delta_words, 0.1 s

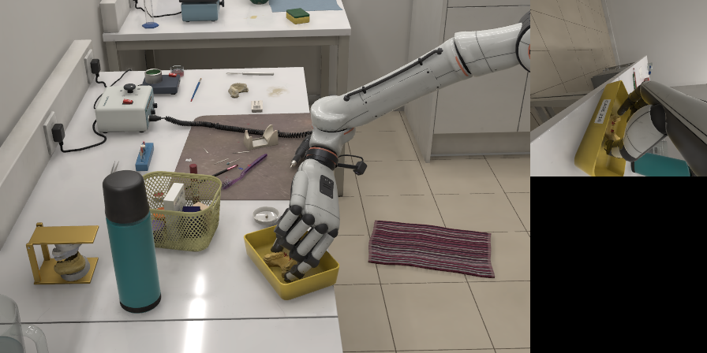R 20 823 1081, -59 80 -15, 25 1 -97, 43, tips 21 22 177, 21 110 178, 9 62 103, -14 57 89, -31 56 82. Camera 851, -1 51 86, 100 2 0

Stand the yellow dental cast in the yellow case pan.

R right 0 open 1t500500500i500499500m500500502r500500504l501500502
